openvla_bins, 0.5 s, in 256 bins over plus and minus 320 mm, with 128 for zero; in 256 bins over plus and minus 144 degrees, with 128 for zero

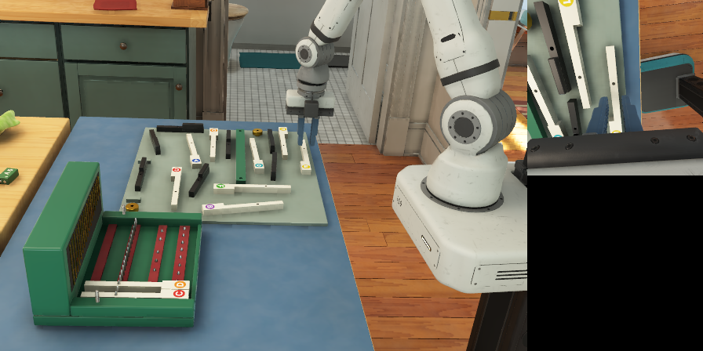R 104 -87 1530, -5 88 47, 100 4 5, 19. Camera 1571, 5 -88 -47

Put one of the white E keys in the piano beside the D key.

127 137 132 128 128 128 43
